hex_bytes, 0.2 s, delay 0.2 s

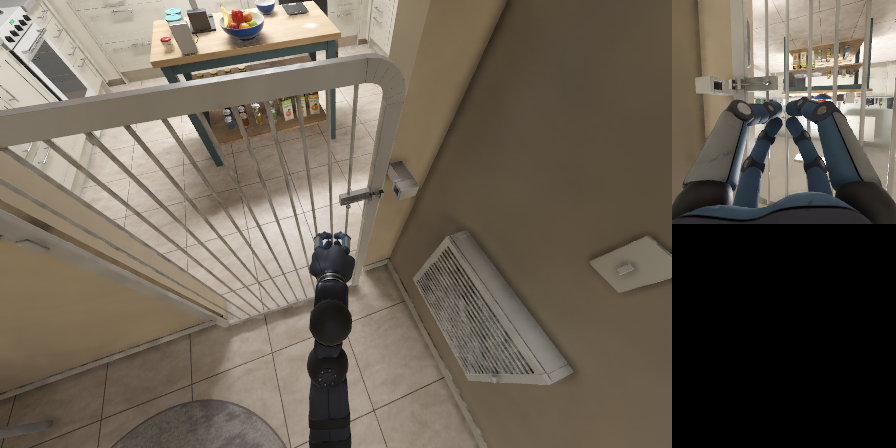R -8 551 291, 0 50 87, -71 -61 35, 12, tips 0 -14 146, 14 0 147, 0 14 146, -14 0 147. Base. Head 0 58. Camera 994, 0 85 53, 100 0 0

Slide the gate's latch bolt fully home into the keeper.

800800800800800800EA5800800800800800800800800800800800800846715816800800
